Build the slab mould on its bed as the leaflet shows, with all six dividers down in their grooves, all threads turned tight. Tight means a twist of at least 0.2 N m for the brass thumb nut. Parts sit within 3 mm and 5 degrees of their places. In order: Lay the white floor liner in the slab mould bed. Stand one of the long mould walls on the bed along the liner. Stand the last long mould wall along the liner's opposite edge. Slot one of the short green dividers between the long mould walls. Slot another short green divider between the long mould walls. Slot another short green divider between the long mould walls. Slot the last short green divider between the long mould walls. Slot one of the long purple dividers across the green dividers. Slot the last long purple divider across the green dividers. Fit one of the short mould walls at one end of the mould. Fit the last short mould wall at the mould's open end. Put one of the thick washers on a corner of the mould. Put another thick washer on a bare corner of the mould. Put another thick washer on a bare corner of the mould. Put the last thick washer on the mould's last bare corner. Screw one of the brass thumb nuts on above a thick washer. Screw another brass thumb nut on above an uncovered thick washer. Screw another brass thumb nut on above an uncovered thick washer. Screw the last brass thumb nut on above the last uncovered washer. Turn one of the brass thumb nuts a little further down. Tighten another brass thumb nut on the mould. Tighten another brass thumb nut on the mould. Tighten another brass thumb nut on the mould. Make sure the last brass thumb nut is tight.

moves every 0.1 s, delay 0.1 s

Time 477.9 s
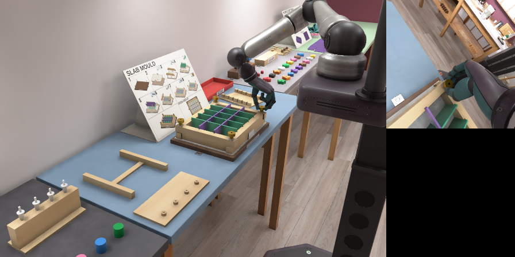C526 R571643600500600499598500482017t512531624i523563625m506562624r490543556l478541551e618550619

R501499501501516500500
Ri497479492m499489495
hold
hold
R501500502500502500500t513526490i497483494m500493497
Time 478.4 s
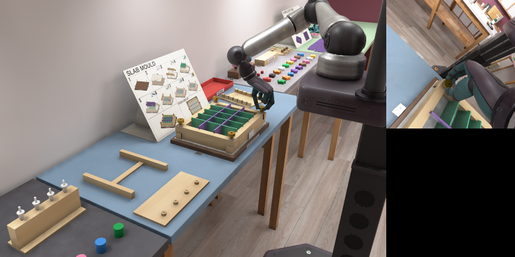C526 R571643600500600500595500469015t512531624i524563625m505558624r490543556l478541551e619551619

Rt505509498i499494498m501498499
Rt500499500i500501500m500502500
Rt501496500i499503500m500503500
Rt502495500i499505500m500505500
Rt504491500i499509500m501510501r500498504l500499504
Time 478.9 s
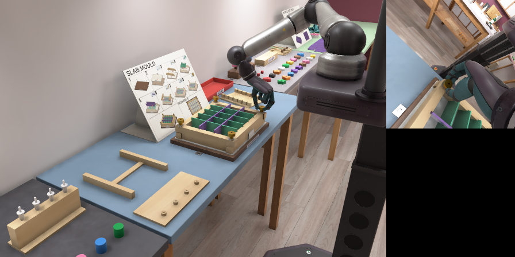C526 R571643600500600500595500468021t510528624i524566625m505562624r490543556l478541551e619551619

R501499500t505492500i500507500m501511501r500499504l500499503
Rt503496501i500502500m502509501r500498507l501498506
Rt502500501m501502501l501499503
Rr500500504
Rm500498500r500500502l500500502
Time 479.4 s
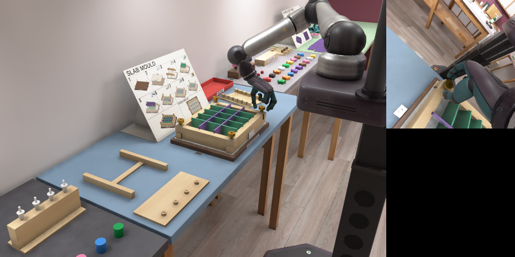C526 R571643601500600500595500468036t515521625i524571625m507573625r490540563l479539556e620551619

Rt500501500r500500502
R500497499r500500502
R499485500500497500500r500500502l501500502
R497471502500492500500e501484498
R490468506500477500500e485468495
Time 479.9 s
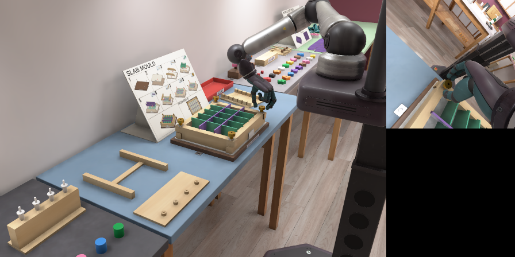C526 R570637601500600500596500474034t515522625i524571625m506571625r490541566l479539559e620548618

R482474511500462500500e471464493
R475485514501451500500e465471493
R473493515501447500500e473483495
R474498515500446500500
R475500515500445500500
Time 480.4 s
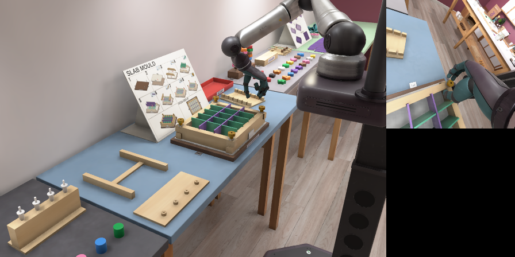C526 R559632608500600499588500547034t515522625i524571625m506571625r490541566l479539559e609537616

R474500516501445500500
R474500516501445501500e501486495
R474500516501446501500e509487496
R474500516500446501500e517489497
R475500516501446500500e521488497
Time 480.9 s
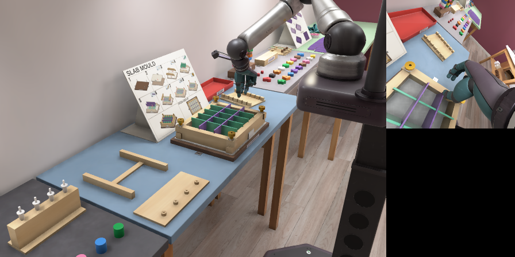C526 R547633615500600499524501597034t515522625i524571625m506571625r490541566l479539559e609531614

R474500516501445501500e525488496
R474500515500445501500e528489496
R475500516500445501500e528491495
R475499516500446501500e525492495
R475500516500446501500e517491495
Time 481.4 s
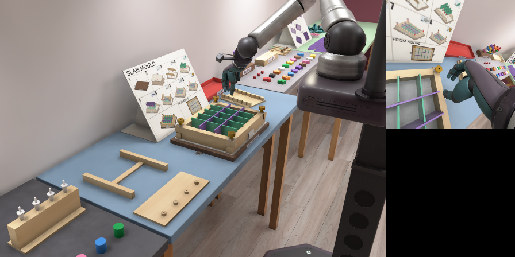C526 R536633621501600500451501587034t515522625i524571625m506571625r490541566l479539559e620526612

R476500515500449501500
R479502513499453501500
R481505511499459502500
R483509510500467503500
R487511509501477503500
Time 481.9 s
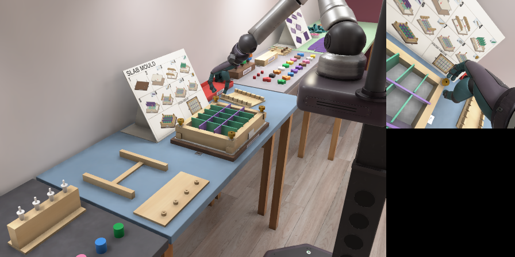C526 R526636627501600500405501532034t515522625i524571625m506571625r490541566l479539559e607515606

R494513506e465499493
R499514503e489510504
R502515500e505517511
R502513500500500500500e511518513
Re507512508
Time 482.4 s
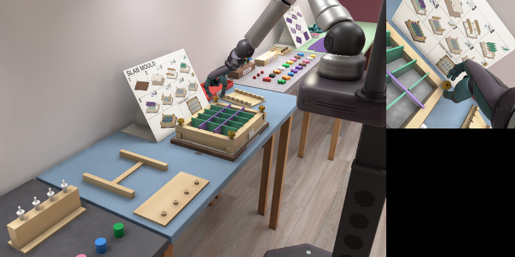C526 R525642628500600500403500526034t515522625i524571625m506571625r490541566l479539559e601518607

Re502505503
Re500501501
Re499500500
Re500502501
hold
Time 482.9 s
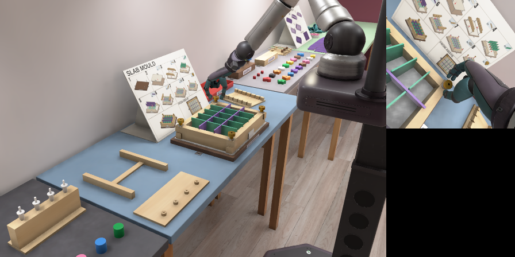C526 R525643628500600500403500526034t515522625i524571625m506571625r490541566l479539559e601519607

hold
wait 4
R501499498
hold
hold
hold
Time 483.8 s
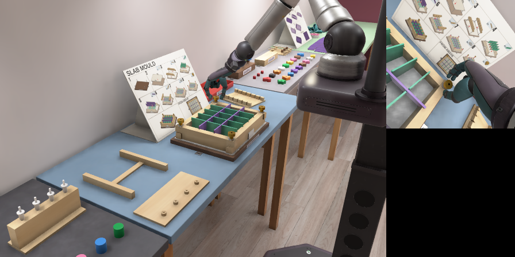C526 R525643628500600500403500526034t515522625i524571625m506571625r490541566l479539559e602520608

Rt500506500i500495500m500495500
hold
R501500499t500506500i500495500m500495500
Rt500505500i500495500m500495500
Rt500500499i500495500m500495500
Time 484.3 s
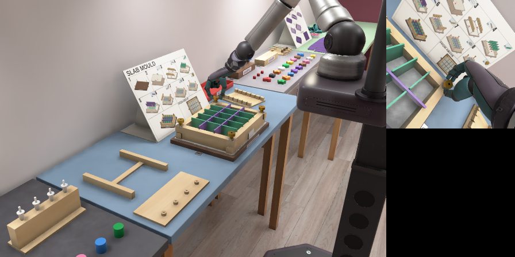C526 R525643628500600500403500526022t515528625i524565625m506565625r490541566l479539559e602520608

Ri500495500m500495500
R500500499t500508498i500497499m500497499
Rt502523493i499492497m499492496r500500497l500500498
Rt504535487i498487495m499487493
Rt504536485i497484494m499485493r500500497l501500497
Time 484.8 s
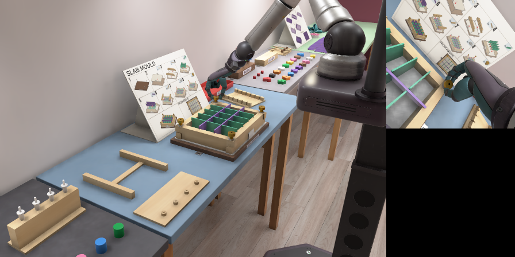C526 R525643628500600500403500526019t515529624i524563625m506563625r490541564l479539558e603520608

Rm499485493r500500497l501501497
Rr500500497
Rr500500497l500500498
Rr500500497l500500498
R500500499
Ri498483494r500501497l500501498
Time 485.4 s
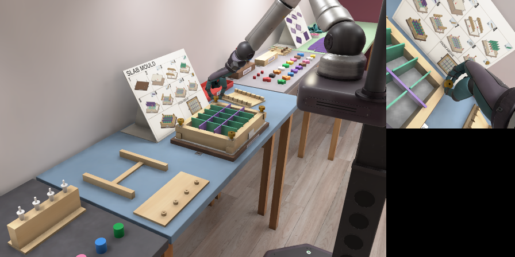C526 R525643628500600500403500526018t514530624i523563625m505563625r490540559l479540554e603520608

hold
hold
R500501499500501500500r500501498l500501498
R500502498500508500500e531525515
R501502498499515500500e549540521
